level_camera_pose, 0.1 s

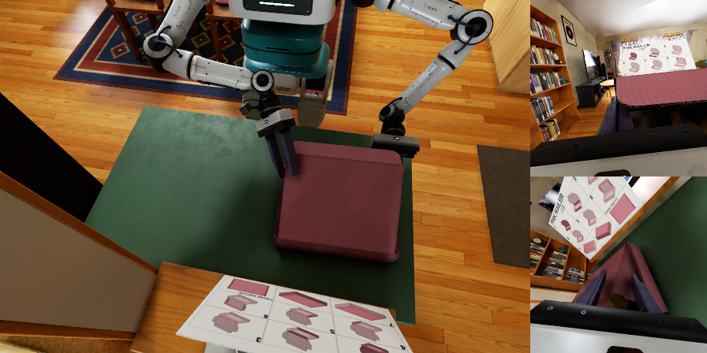R 27 752 430, 24 53 -82, -52 78 35, 57. L 331 779 390, -14 -1 -99, -99 -4 14, 2. Base. Camera 903, -4 87 49, 100 5 0
R507688358524553418448578535057 L583695347486499401401496514002 B500500500

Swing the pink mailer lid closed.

R507688357524552418448578535057 L583695347485501401401496515002
